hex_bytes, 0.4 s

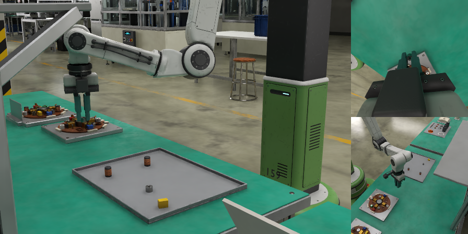R -274 319 1262, 0 100 0, -96 0 -28, 14. Base. Camera 411, 0 25 97, 100 1 0

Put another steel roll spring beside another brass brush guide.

3908D98388117F649FFFF800800800
